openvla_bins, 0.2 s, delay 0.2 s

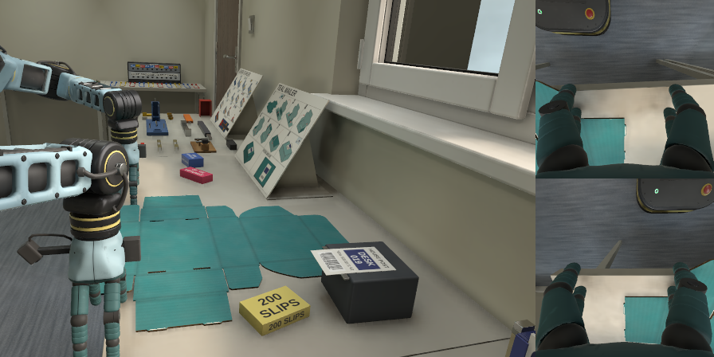R -225 198 567, -4 97 25, -25 -25 94, 112, tips 19 -66 131, 19 71 130, -19 71 129, -19 -66 131. L -353 33 1046, -8 92 38, -24 -38 89, 112, tips 19 66 131, 19 -71 129, -19 -72 129, -19 66 131. Base. Camera 397, 6 -95 -31

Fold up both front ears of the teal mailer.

128 124 129 128 128 128 255 128 128 128 128 128 128 128 128 128 128 128 128 128 125 125 128 128 128 255 128 128 128 128 128 128 128 129 128 128 128 128 128 128 128
